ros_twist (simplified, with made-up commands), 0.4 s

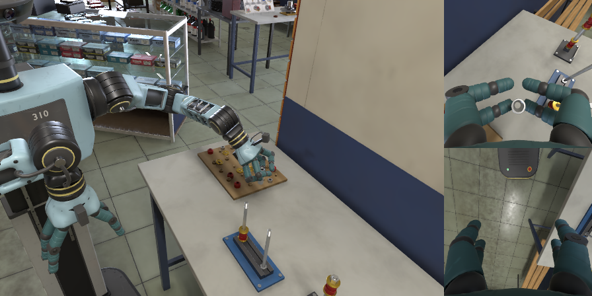R 412 -8 292, 0 0 -100, 0 100 0, 112, tips 19 -66 131, 19 66 131, -19 66 131, -19 -66 131. L 445 520 194, 67 27 -69, 38 -93 0, 10, tips 19 13 109, 19 -13 109, -19 -14 110, -19 14 110. Base. Camera 883 -94 802, -60 57 -57, 67 74 3

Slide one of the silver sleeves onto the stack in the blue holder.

right_twist: {linear: {x: 0.000, y: 0.000, z: 0.000}, angular: {x: 0.00, y: 0.00, z: 0.00}}
right_gripper: {position: 0.112}
right_thumb: {thumb_x: 0.000, thumb_y: 0.000, thumb_z: 0.000}
right_index: {index_x: 0.000, index_y: 0.000, index_z: 0.000}
right_middle: {middle_x: 0.000, middle_y: 0.000, middle_z: 0.000}
right_ring: {ring_x: 0.000, ring_y: 0.000, ring_z: 0.000}
left_twist: {linear: {x: 0.074, y: -0.173, z: 0.049}, angular: {x: 0.01, y: 0.01, z: 0.01}}
left_gripper: {position: 0.010}
left_thumb: {thumb_x: 0.000, thumb_y: 0.000, thumb_z: 0.000}
left_index: {index_x: 0.000, index_y: 0.000, index_z: 0.000}
left_middle: {middle_x: 0.000, middle_y: 0.004, middle_z: -0.003}
left_ring: {ring_x: 0.000, ring_y: 0.000, ring_z: -0.003}
cmd_vel: {linear: {x: 0.000, y: 0.000}, angular: {z: 0.000}}
